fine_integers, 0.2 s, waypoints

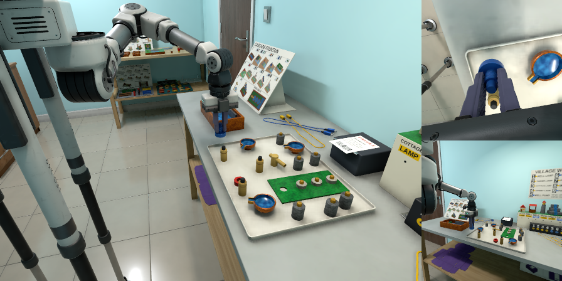R 605 20 889, 0 1 -100, 100 -8 0, 17. Base. Camera 315 -689 1262, 29 83 -48, 93 -35 -4
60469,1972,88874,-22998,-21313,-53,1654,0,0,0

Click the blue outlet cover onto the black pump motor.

62219,7547,90464,-22974,-21328,13,0,-9,-7,0
